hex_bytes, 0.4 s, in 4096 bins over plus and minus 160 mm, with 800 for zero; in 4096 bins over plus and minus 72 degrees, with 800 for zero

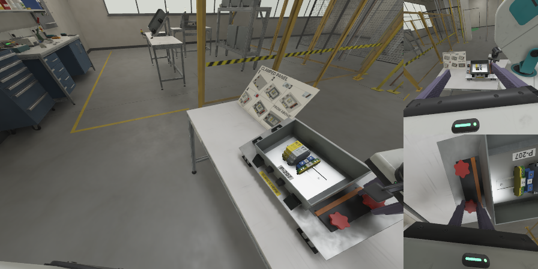R 444 365 138, 39 91 15, -4 -15 99, 34. L -200 -35 84, 84 29 47, 50 -3 -87, 128. Base. Camera 547, 0 68 73, 100 0 0

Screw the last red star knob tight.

802800800809802A039ED800800800800800800000800800800
